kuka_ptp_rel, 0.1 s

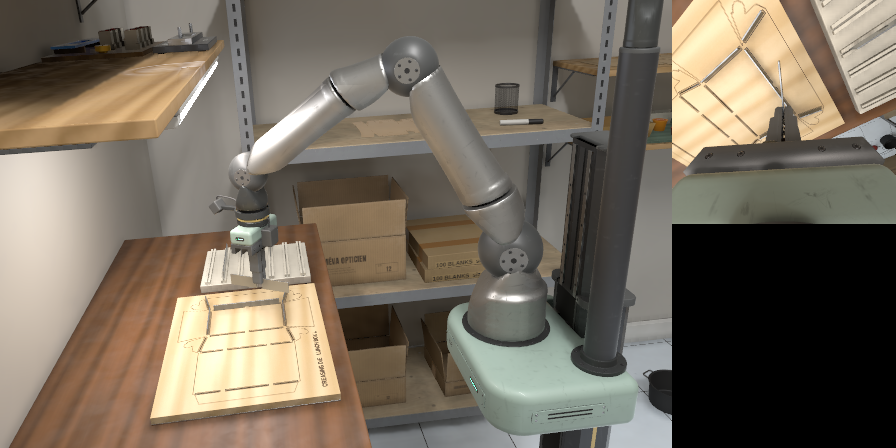R joints 15 23 -2 104 1 52 10, 512 -145 981, 0 0 -100, -48 -88 0, 2. Torso joints 509. Base. Camera 456 963 1515, -9 -93 -36, -99 12 -5

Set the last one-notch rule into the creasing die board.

PTP_REL {A1 -1.12, A2 -0.02, A3 1.66, A4 0.09, A5 -0.71, A6 -0.28, A7 -2.84}
GRIP(0.0)
